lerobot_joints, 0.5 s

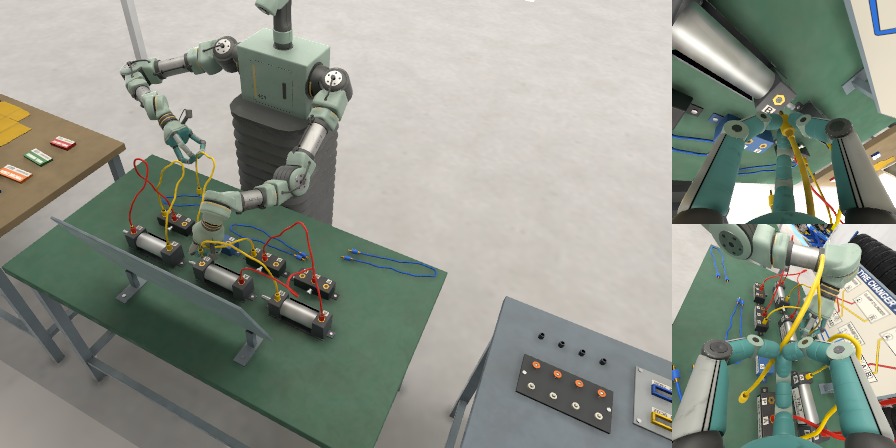R joints 55 63 -64 131 -103 30 -108, 440 -91 280, 35 87 -34, 93 -37 0, 1, tips 0 -14 133, 6 3 134, -5 2 133. L joints 59 4 -26 56 86 -123 -128, 648 71 124, 7 -33 -94, 96 -23 15, 9, tips 0 14 146, 9 -5 145, -12 -7 146. Torso joints 436. Base. Camera 1336 810 1234, -64 -28 -71, -45 89 6
{"right_j1.pos": 54.9, "right_j2.pos": 63.2, "right_j3.pos": -63.7, "right_j4.pos": 131.2, "right_j5.pos": -103.3, "right_j6.pos": 29.8, "right_j7.pos": -107.7, "right_grip.pos": 1, "right_thumb_x.pos": 0.0, "right_thumb_y.pos": -13.8, "right_thumb_z.pos": 133.4, "right_index_x.pos": 6.1, "right_index_y.pos": 2.8, "right_index_z.pos": 133.6, "right_middle_x.pos": -5.2, "right_middle_y.pos": 2.2, "right_middle_z.pos": 133.2, "left_j1.pos": 59.3, "left_j2.pos": 4.3, "left_j3.pos": -25.7, "left_j4.pos": 56.3, "left_j5.pos": 85.5, "left_j6.pos": -123.0, "left_j7.pos": -127.7, "left_grip.pos": 6, "left_thumb_x.pos": 0.0, "left_thumb_y.pos": 13.9, "left_thumb_z.pos": 145.6, "left_index_x.pos": 8.6, "left_index_y.pos": -5.3, "left_index_z.pos": 145.2, "left_middle_x.pos": -11.6, "left_middle_y.pos": -6.8, "left_middle_z.pos": 146.3, "t1.pos": 436.3, "forward.pos": 0.0, "left.pos": 0.0, "turn_left.pos": 0.0}

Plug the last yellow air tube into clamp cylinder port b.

{"right_j1.pos": 54.9, "right_j2.pos": 63.2, "right_j3.pos": -63.7, "right_j4.pos": 131.2, "right_j5.pos": -103.2, "right_j6.pos": 29.8, "right_j7.pos": -107.9, "right_grip.pos": 0, "right_thumb_x.pos": 0.0, "right_thumb_y.pos": -9.0, "right_thumb_z.pos": 130.3, "right_index_x.pos": -0.8, "right_index_y.pos": -0.1, "right_index_z.pos": 128.7, "right_middle_x.pos": 1.0, "right_middle_y.pos": -0.4, "right_middle_z.pos": 128.5, "left_j1.pos": 59.0, "left_j2.pos": 3.9, "left_j3.pos": -25.7, "left_j4.pos": 55.7, "left_j5.pos": 83.7, "left_j6.pos": -121.1, "left_j7.pos": -129.6, "left_grip.pos": 16, "left_thumb_x.pos": -1.0, "left_thumb_y.pos": -12.1, "left_thumb_z.pos": 128.6, "left_index_x.pos": -18.4, "left_index_y.pos": 9.7, "left_index_z.pos": 123.2, "left_middle_x.pos": 18.6, "left_middle_y.pos": 18.0, "left_middle_z.pos": 117.3, "t1.pos": 436.3, "forward.pos": 0.0, "left.pos": 0.1, "turn_left.pos": 0.0}
